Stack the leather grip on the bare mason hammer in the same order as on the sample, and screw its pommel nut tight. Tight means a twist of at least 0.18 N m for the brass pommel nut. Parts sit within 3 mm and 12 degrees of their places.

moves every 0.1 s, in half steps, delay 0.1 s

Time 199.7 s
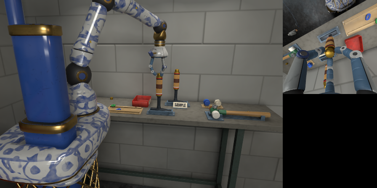C516 R525545514500600500442500582030t500477647i520512647m480512647e460458470

R500498500500396500500
R500500500500396500500
R500500500498396500500
R500500500498400500500
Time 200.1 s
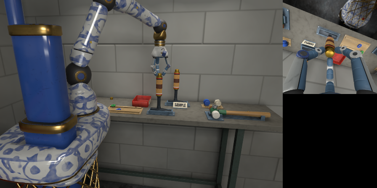C516 R525545514500600500401500515030t500477647i520512647m480512647e462458469

R500500500500418500500
R500500500500440500500
R500500500500466500500
hold
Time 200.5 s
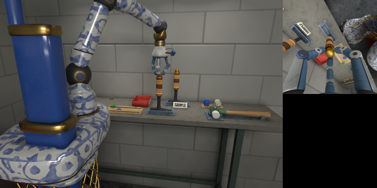C516 R525545514500600500405500468030t500477647i520512647m480512647e462458468

hold
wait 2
R500502500
hold
hold
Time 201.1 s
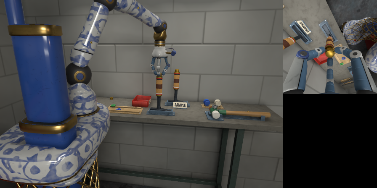C516 R525546514500600500405500468030t500477647i520512647m480512647e462458468

hold
R500500500500504500500t500505500i496497500m505497500
R500502500500510500500
R498502500500524500500t500505500i496497500m505497500
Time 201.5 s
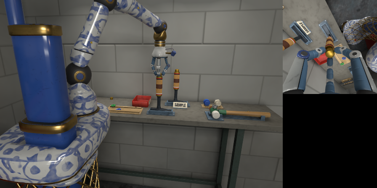C516 R525546514500600500404500472024t500480647i518510647m483510647e462458468

R498500500500542500500t500501499i499499499m501499499
R500500500500564500500t500507497i492496496m508495496
R500500500500582500500t500513494i484492492m514491492
R500500500502594500500t500517492i480490489m518488489
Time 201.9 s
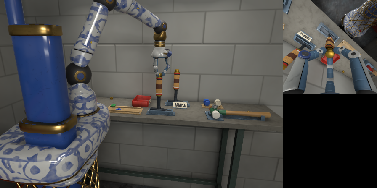C516 R525546514500600500402500518021t500481647i517509646m485510646e462458469

R500498500502600500500
R500498500500604500500
R500498500500604500500
R498498500502604500500
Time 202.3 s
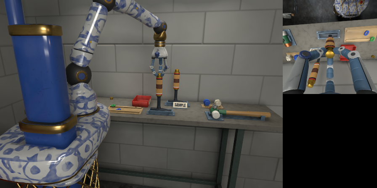C516 R525546514500600500443500582020t500482646i516509646m485509646e460458471

R498498500502604500500
R500498500502604500500
R500498502502604502500
R498498500502604502500
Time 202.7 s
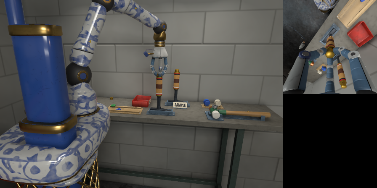C516 R525546514500600501518499598020t500482646i516509646m485509646e459458473

R500498500500606500500
R498498500500604500500
R498498500502604500500
R500498500502604500500
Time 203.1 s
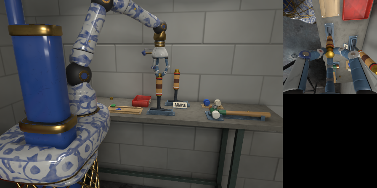C516 R525546514501600500583499555020t500482646i516509646m485509646e457458475

R500498500502604500500e498500502
R500498500502604500500
R500498498502604500500
R498498500500602500500
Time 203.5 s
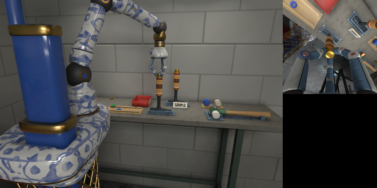C516 R525546514501600500598499479020t500482646i516509646m485510646e457458476

R500498500500604502500
R500498500502606500500m517487489
R500498500502604500500
R500498500502602500500
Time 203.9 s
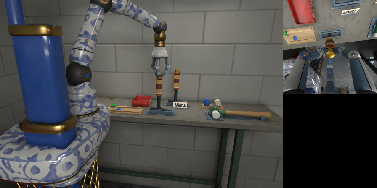C516 R525546514500600500553500415020t500482646i516509646m485509646e455459479

R500498500500602500500
R498498500500604500500
R500498500500606500500
R500498500502602500500
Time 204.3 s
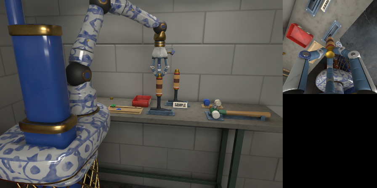C516 R525546514500600500476500403020t500482646i516509646m485509646e454460482

R500498500502600500500
R500498500500582500500
R500498500500560500500
R500498500500534500500
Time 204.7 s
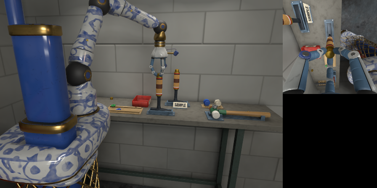C516 R525546514500600500424500435020t500482646i516509646m485509646e452461485

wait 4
R500496500
hold
hold
R498496498500498500500t500508496i490495495m509493495
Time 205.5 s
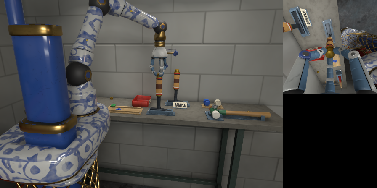C516 R525546514500600500421500439020t500482646i516509646m485509646e452461485

R500496498500494500500t500501500i499500500m501500500
R500496500500478500500t500499500i501500500m499501500
R500496500500460498500t500499500i501501500m499501500
R500498500500436498500t500498499i502500499m499501499
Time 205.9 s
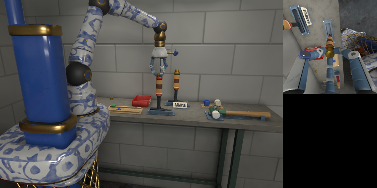C516 R525546514500600500429500430024t500480647i518511647m483510647e452460484

R500500500498416500500t500497499i502501499m498501499
R500500500498406500500t500498500
R500500500498400500500m498501500
R500500498498396500500
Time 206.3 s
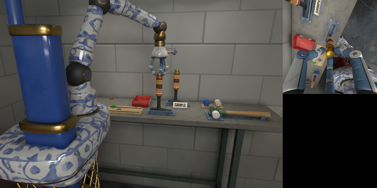C516 R525546514501600500486500401028t500478646i519511646m481511646e454459481

R500500500500396500500t500499500
R500500500500394500500
R498500500498396500500
R500500500498398500500
